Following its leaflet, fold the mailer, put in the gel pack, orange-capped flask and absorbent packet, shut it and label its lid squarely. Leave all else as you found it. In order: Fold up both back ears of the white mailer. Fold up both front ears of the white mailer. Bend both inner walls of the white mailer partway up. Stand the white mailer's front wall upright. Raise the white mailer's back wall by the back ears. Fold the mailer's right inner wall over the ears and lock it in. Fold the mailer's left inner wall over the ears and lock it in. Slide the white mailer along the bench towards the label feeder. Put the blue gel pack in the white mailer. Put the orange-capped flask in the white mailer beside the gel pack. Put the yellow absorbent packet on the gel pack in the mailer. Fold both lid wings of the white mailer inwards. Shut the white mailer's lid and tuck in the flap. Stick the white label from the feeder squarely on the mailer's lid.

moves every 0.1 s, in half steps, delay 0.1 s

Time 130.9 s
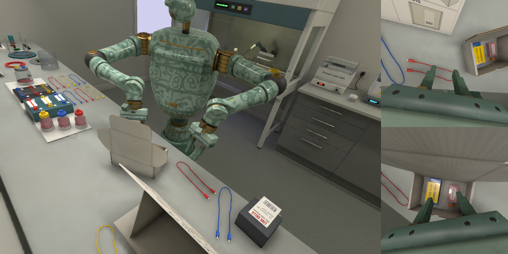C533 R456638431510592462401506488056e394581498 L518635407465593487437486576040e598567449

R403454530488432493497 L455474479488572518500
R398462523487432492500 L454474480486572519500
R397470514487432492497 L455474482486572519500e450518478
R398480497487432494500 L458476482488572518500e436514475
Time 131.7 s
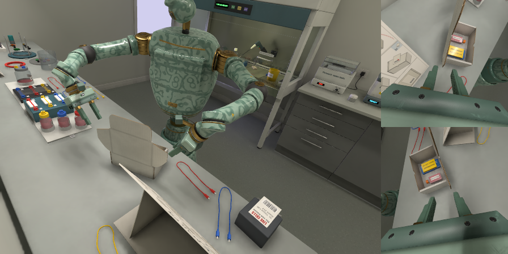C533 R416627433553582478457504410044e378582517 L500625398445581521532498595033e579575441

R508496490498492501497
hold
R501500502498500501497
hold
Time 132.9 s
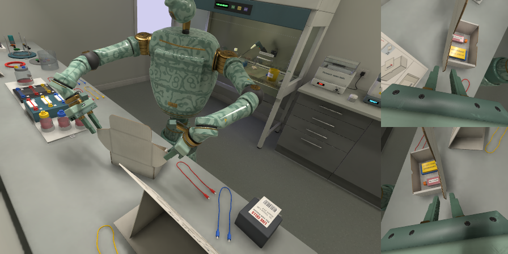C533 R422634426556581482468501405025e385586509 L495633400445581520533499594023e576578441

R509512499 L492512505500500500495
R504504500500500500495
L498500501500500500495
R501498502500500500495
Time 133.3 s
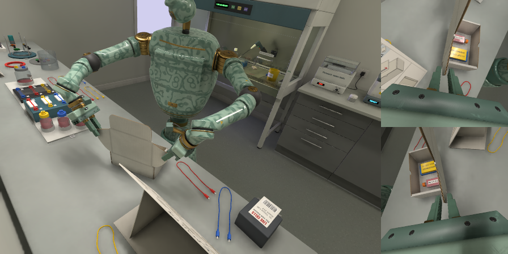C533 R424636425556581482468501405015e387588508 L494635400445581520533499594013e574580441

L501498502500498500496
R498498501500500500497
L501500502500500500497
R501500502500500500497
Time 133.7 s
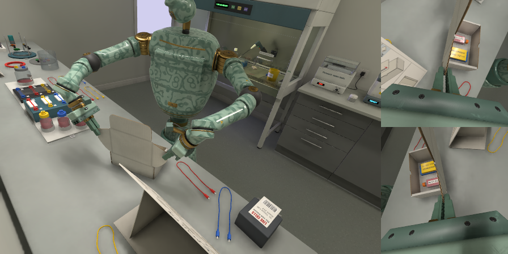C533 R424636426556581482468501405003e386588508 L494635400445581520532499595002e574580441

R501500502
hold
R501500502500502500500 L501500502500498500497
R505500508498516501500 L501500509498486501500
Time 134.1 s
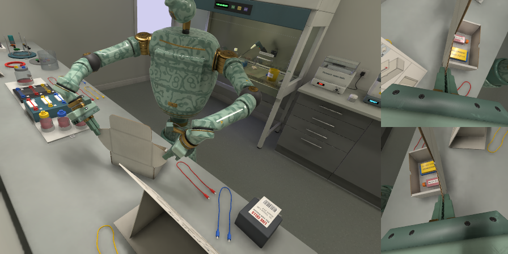C533 R424636426556581482468502405002e386588508 L494635400445581520532499595002e574580441

R508500516497532502505 L504500517498470501500
R511500521497544502500 L505500523498456501505e556480514
R514500522498552501500e463488550 L503500527500446500500
R519500521500558500500 L500502526502440499500
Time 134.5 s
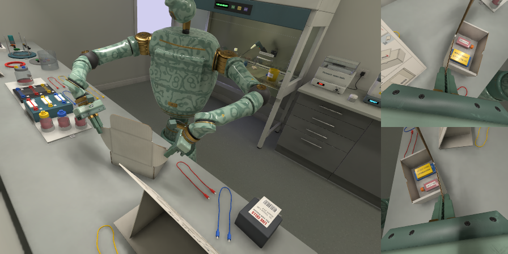C533 R425636429548581467444500417002e381588516 L494635404441581503507501600002e583578443

R520502520500562500500 L497502528502438499500
R524502518502560499500 L492502529502438499500
R526500514502560499500 L490500528502440499500
R528500510502562499500 L486500526500438500500
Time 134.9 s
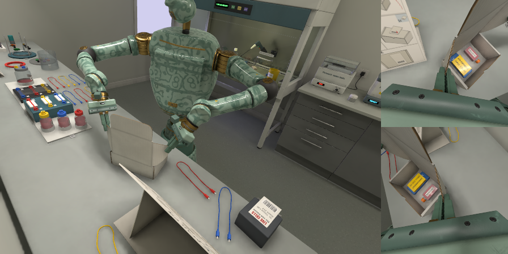C533 R430636433529581448413500451003e376585523 L493635411446581477461500592003e589571445

R529500508500562500500 L482500524500436500500
R529502505498562501500 L480500520498436501500
R530502502496564500500 L476500518494436502500
R530502502491560501500 L476502518491438504500
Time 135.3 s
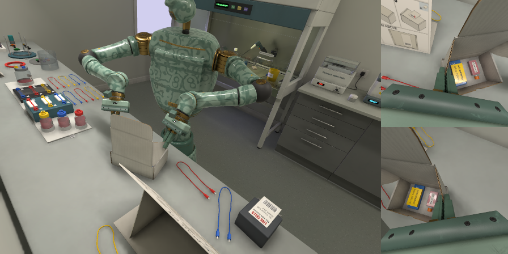C533 R436636435502580440400500497003e379588518 L490635416462581455423500564003e582572442

R527504501487556501500 L478504517487444506500
R525508505481546503500 L483506518482454509500
R522512507474536505500 L489510519477464512500e437530498
R516518514471522507500e529540493 L496516519473478513500
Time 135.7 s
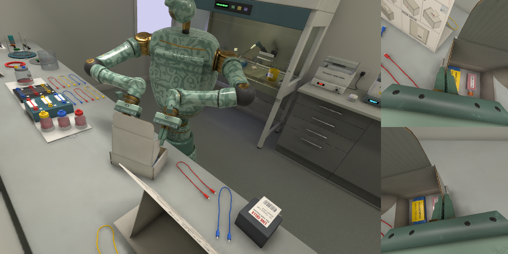C533 R442638436476573436406501535002e390594507 L486637420479573435405499530002e566577439

R511522517466510510500e517540508 L500518519467490512500
R506524517465500513500e509538518 L504522517464498511500
R504524517467496515500e508536519 L505522516463502509500e504576521
R503524515468496513500e508532516 L507522515467504507500e514584529
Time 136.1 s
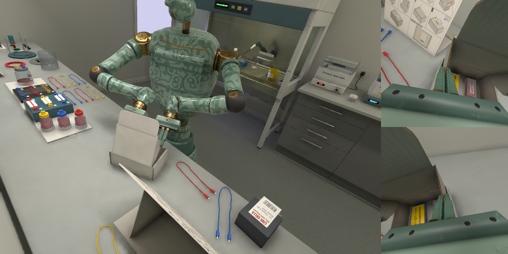C533 R444642440468552421409504540002e394603508 L486642424477553418403496524002e560586440

R501524513471496514500e509528513 L508522512469504508500e514574529
R500524512473498513500e512526511 L507522510469504508500e510564530
R500524512473498513500 L505522508471504507500e507556529
R501522509476496511500 L504518507474504505500e506548527
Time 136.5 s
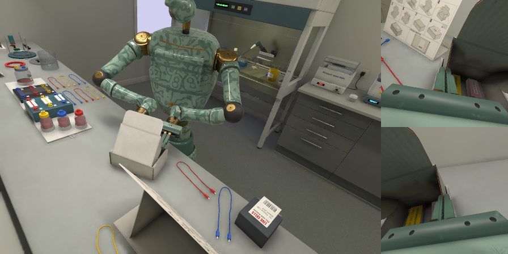C533 R445648442466530411407504537002e396609511 L487647426472530409404496528002e563603446

R500518507480496510500 L504516507478502502500e506540524
R500510504490498507500 L502508503487502501500e504524517
R501502502497500502500 Le502508506
hold
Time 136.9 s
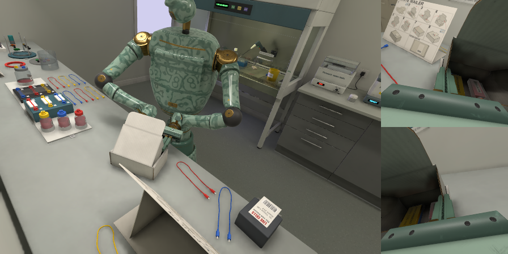C533 R445651443466517407406502535002e398613512 L488650427469518406405498531002e565611451

R500500500
hold
hold
R501500502500500500515
hold
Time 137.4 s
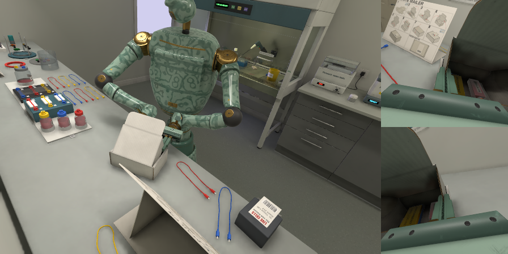C533 R445651443466518408406503535003e398613512 L488650427470518406405498531002e565611451

hold
hold
R500492519504496502500
R504480554510490505500
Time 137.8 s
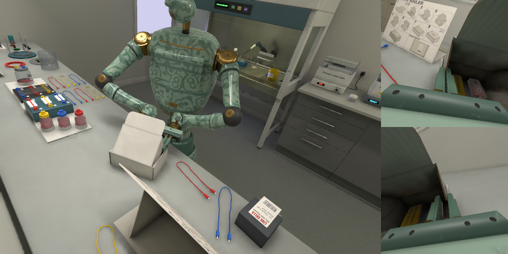C533 R445651444466518408406502534017e398613513 L488650427469518407405498531002e565611451

R500466577521480510500e446462528
R482454576534466519500e419410522
R472444556544458524509e412364514
R478438529550454525500
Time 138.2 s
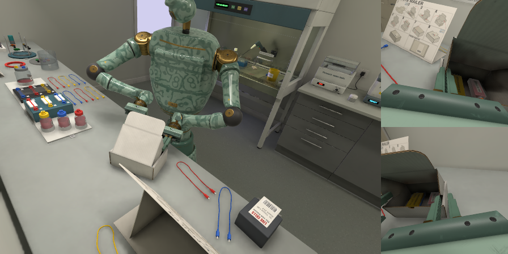C533 R443643459482534408402487514017e387603518 L488650427469518407405498531002e565610451

R486434504552452526513e445334519
R492430491555452526500e464336526
R496430483554450525510
R502430477552450526500
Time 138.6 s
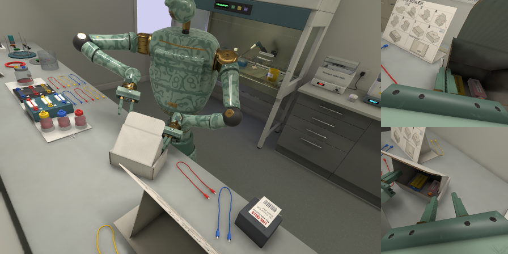C533 R440629460503566425409471470045e374569522 L488650427469518407405498531002e565610451

R513436468551452524515
R530448450551452524500e577378446
R542458437551454524516e588430419
R554468432551454524500e596476402
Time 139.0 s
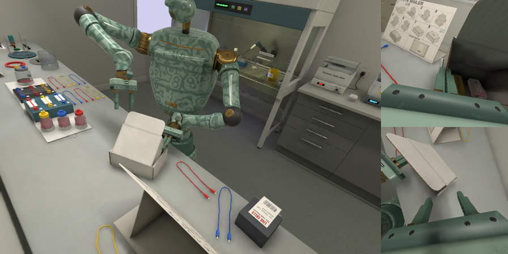C533 R443617451510590458433475430074e383538517 L488650427469518406405498531002e565611451

R561478436547454522505e606500398
R574492445540462517500e614514404
R578504454529472512500e608524423
R568512465518482510500e590528444
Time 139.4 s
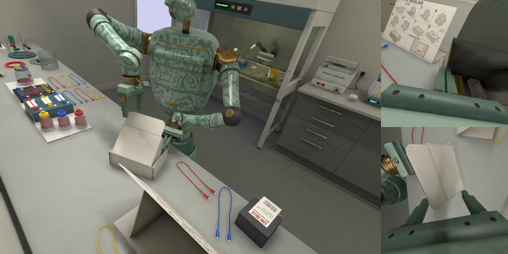C533 R458614437503600493461495408081e406537496 L488650427469518407405498531002e565610451

R547512477510490505500e564520466
R522504490504496502500e527510487
Re507504496 L499498503
hold
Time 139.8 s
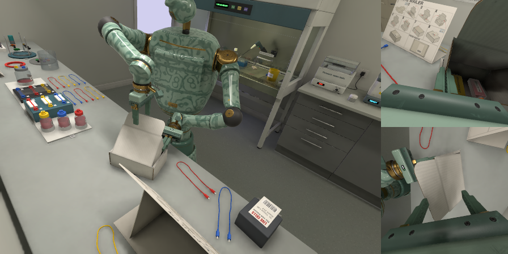C533 R466616433500600501468500405081e421541487 L488650427469518407405498531002e565611451

hold
hold
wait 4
R498498501
hold
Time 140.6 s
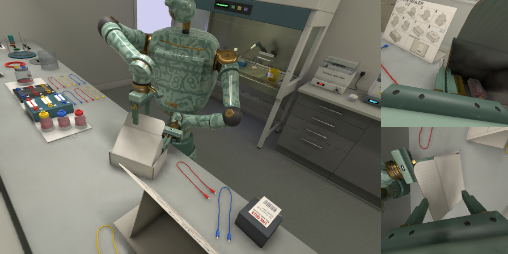C533 R466616433500600500467500406081e421541487 L488650427469518406405498531002e565611451

hold
R498518501500496500500
R499536503500494500500
R502538511
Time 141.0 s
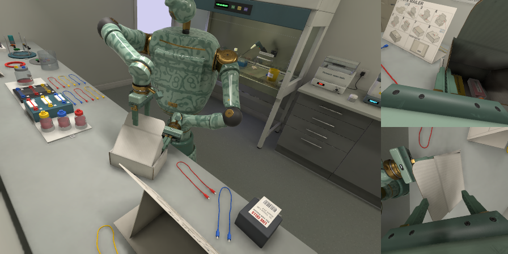C533 R466618433500600500469500405081e420542487 L488650427469518406405498531002e565611451

R505534518
R506538520
R504542517
R502544506e502514496
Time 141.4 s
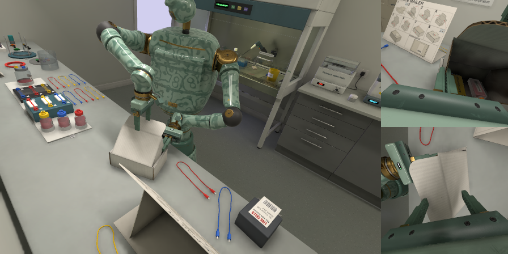C533 R467626437500600500470500405081e419546486 L488650427470518406405498530002e565611451

R499542498498500501507
R497536492
R495534489502500499508
R496534491518500495500
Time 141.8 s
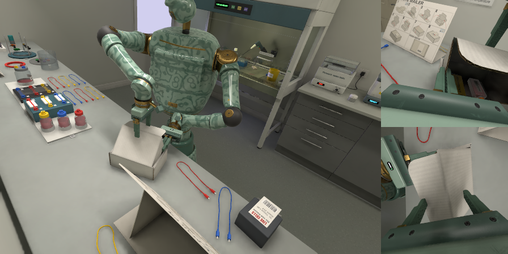C533 R467634436500600501470501405094e420550484 L488650427470518406405498530002e565611451

R498534497532500491505
R498526497517502494500
R498516497496500500495
R498508497486500504500
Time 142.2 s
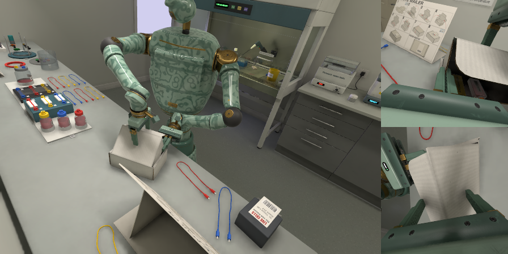C533 R466640435505599515470516406099e423560482 L488650427470518406405498531002e565611451

R500506496484500505487
R498506494484500505500
R500504496486500504490
R500504496488500503488
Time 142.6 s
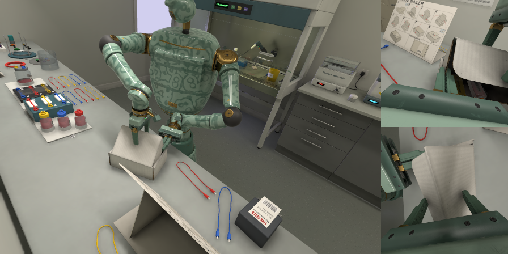C533 R466641434502600505470505405076e422558482 L488650427470518406405498530002e565611451

R500504496488500503490
R499506498486500504490
R501510502486500504493 L500498500498500501510
R500508504492500503500
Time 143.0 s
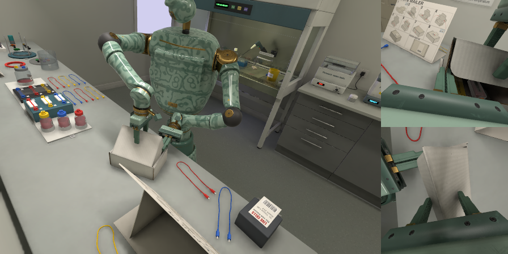C533 R466642433499600495470494405061e420556483 L488650427470518406405498531002e565611451

R500506504498500501500
hold
L499498503
L504496509
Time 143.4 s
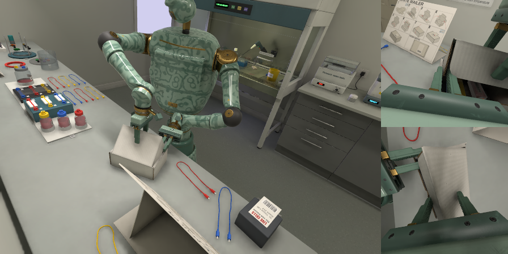C533 R466642433498600492470492405060e420555483 L488650427470517406405498530012e565611452

hold
R500504500500500500490
R500506500500500500490 L499498503
R499508503500502500506
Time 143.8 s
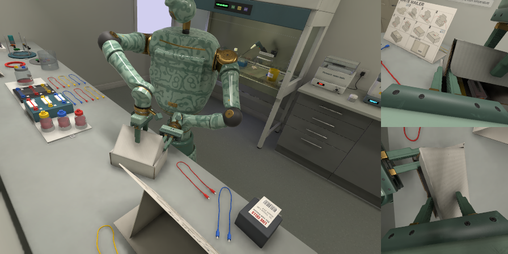C533 R466642433498600492470492405054e420555483 L489650428470517406405498530012e565611452

hold
hold
R500500500500500500500 L500500500
hold
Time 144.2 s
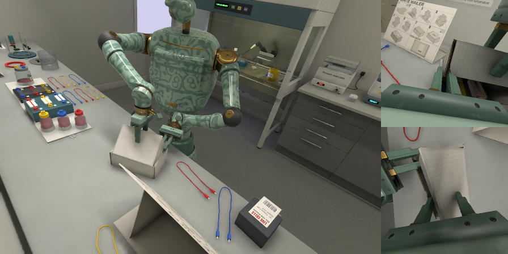C533 R466642433498600492470491405053e420555483 L488650428470517406405498530012e565612452

hold
hold
hold
R502506499500502500500 L506498517
R504510500500504500497 L513494535e521526522
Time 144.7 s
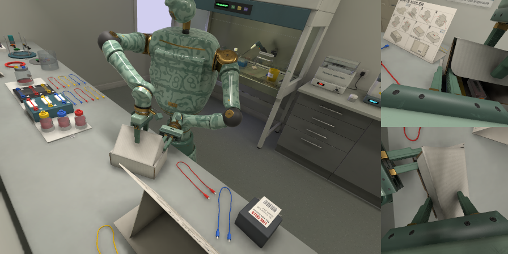C533 R466642433498600492471491405061e420555483 L488650428470517406405498530012e565611452

R504510500498502501508 L518490546
R504508502498500501500 L524488549502500499505
R502510503496500500500 L553484527514500496500
R502510503491500501497 L583480499528498491500e585452488
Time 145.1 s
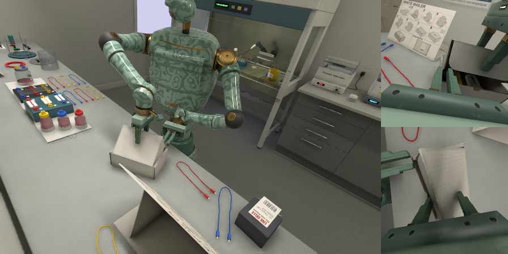C533 R466643433497599490470490405060e421555483 L492648437470518407405498531017e570617457

R502514503484500505509 L578478485541498486500e581428478
R503518508481502508500 L557476482552500481500e567418475
R502522511478500507500e504498500 L542472484558500479500e553414475
R501522509478500507500e497512499 L536468486559500481500e544410479
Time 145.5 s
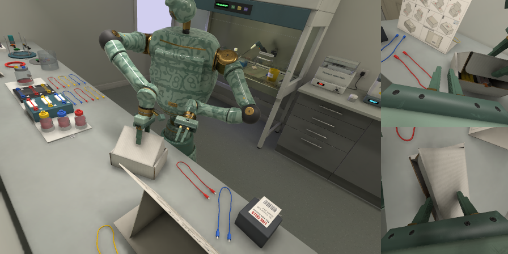C533 R467646434493598479470478407060e422553483 L508644436473547416405499530017e587603453

R501522509480500506500e496518498 L535466487559500481500e538408485
R501520509484500505500e501516497 L536464489561498480500
R502512506491500504500e499514498 L536462489561498480500
R500504504498500501503e497508499 L531462492553500482500
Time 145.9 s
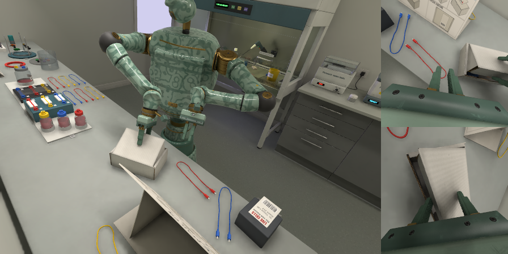C533 R467650435488593464471462412060e422555483 L516637433483582445405500530017e596584450

L517474496532500491500
R500500500 L506488498512500497500
R500500500500500500497
L500500500
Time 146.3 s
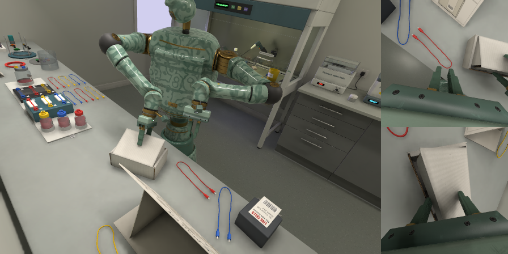C533 R467651436488592463472461412064e422556483 L520631432490594467405500531017e598576449

hold
hold
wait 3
R500502504509500496500
R501502509519500492507
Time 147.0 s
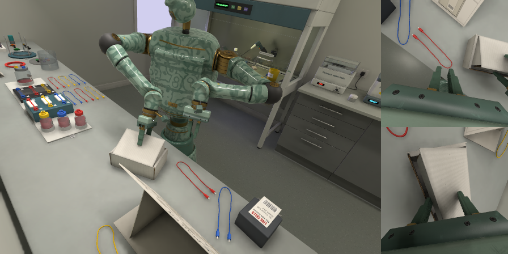C533 R467651436488592463472461412062e422556483 L520631432490594467405500531017e598576449

R503502512528500491500
R503500512532500491507
R504504514534500490500
R503506515531500489506
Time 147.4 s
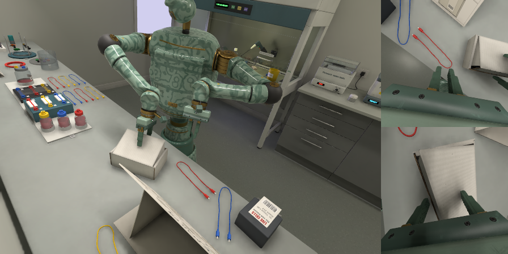C533 R468651438493598480470479407077e420558483 L520631432490594467405500531017e598576449

R504510514525500491500
R503512512517500494503
R504516509509500496500
R502518506504502500500
